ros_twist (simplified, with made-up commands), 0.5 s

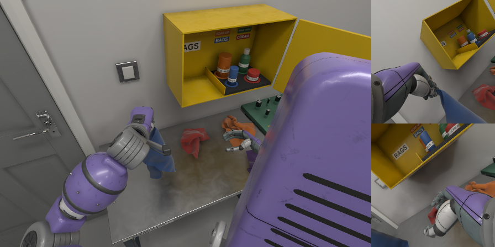R 519 -266 176, 35 87 -34, 93 -37 0, 57, tips 15 11 124, 21 83 125, 4 83 125, -12 83 122. L 553 45 359, 47 -17 -87, -81 31 -50, 0, tips 13 -45 125, 22 -52 126, 4 -45 125, -13 -47 122. Base. Camera 89 118 824, 65 -28 -70, -38 -92 2

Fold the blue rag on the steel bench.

right_twist: {linear: {x: 0.022, y: 0.138, z: 0.078}, angular: {x: -0.13, y: 0.06, z: 0.03}}
right_gripper: {position: 0.060}
right_thumb: {thumb_x: 0.000, thumb_y: 0.000, thumb_z: 0.000}
right_index: {index_x: 0.000, index_y: 0.000, index_z: 0.000}
right_middle: {middle_x: 0.000, middle_y: 0.000, middle_z: 0.000}
right_ring: {ring_x: 0.000, ring_y: 0.000, ring_z: 0.000}
left_twist: {linear: {x: -0.010, y: 0.026, z: -0.016}, angular: {x: 0.01, y: 0.01, z: -0.53}}
left_gripper: {position: 0.000}
left_thumb: {thumb_x: 0.000, thumb_y: 0.000, thumb_z: 0.000}
left_index: {index_x: 0.000, index_y: 0.000, index_z: 0.000}
left_middle: {middle_x: 0.000, middle_y: 0.000, middle_z: 0.000}
left_ring: {ring_x: 0.000, ring_y: 0.000, ring_z: 0.000}
cmd_vel: {linear: {x: 0.000, y: 0.000}, angular: {z: 0.000}}
